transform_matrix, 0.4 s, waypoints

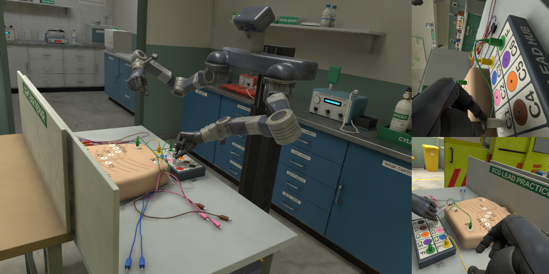R 413 -323 258, -19 50 -85, 75 63 21, 11, tips 15 28 124, 15 65 125, 7 44 74, -10 40 66, -21 39 59. L 432 42 76, 66 4 -75, -27 94 -19, 0, tips 11 -43 123, 16 -55 126, 7 -45 63, -10 -43 56, -22 -42 51. Base. Camera 1072 1078 590, -57 -76 -33, -82 57 10
right matrix: -0.637 0.748 -0.187 0.413 0.594 0.631 0.500 -0.323 0.492 0.207 -0.846 0.258; gripper: 0.011; thumb: 0.015 0.028 0.124; index: 0.015 0.065 0.125; middle: 0.007 0.044 0.074; ring: -0.010 0.040 0.066; little: -0.021 0.039 0.059
left matrix: -0.701 -0.271 0.660 0.432 -0.326 0.944 0.041 0.042 -0.634 -0.186 -0.750 0.076; gripper: 0.000; thumb: 0.011 -0.043 0.123; index: 0.016 -0.055 0.126; middle: 0.007 -0.045 0.063; ring: -0.010 -0.043 0.056; little: -0.022 -0.042 0.051
base: 0.000 0.000 0.000

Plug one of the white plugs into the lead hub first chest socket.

right matrix: -0.636 0.748 -0.189 0.415 0.594 0.631 0.499 -0.323 0.493 0.205 -0.846 0.257; gripper: 0.012
left matrix: -0.710 -0.280 0.646 0.433 -0.323 0.945 0.054 0.043 -0.626 -0.171 -0.761 0.075; thumb: 0.016 -0.045 0.121; index: 0.018 -0.048 0.122; middle: 0.007 -0.045 0.067; ring: -0.010 -0.041 0.062; little: -0.021 -0.041 0.054
